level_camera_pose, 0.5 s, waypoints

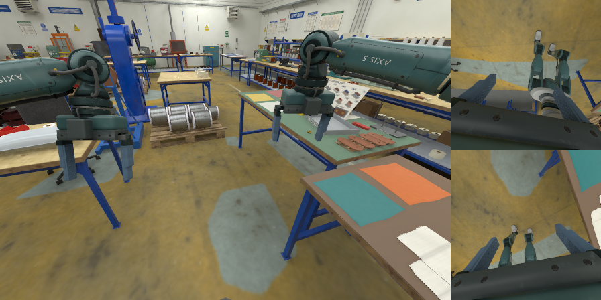R 196 225 417, 0 100 0, 100 0 0, 110. L -266 239 274, 0 90 -43, 100 0 0, 110. Base. Head 0 33. Camera 1445, 0 55 84, 100 0 0
R549556354500600500600500500110 L434560319500590457600500500110 B500500500 E500500

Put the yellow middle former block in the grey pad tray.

L433560318500591458600500500110 B569502466
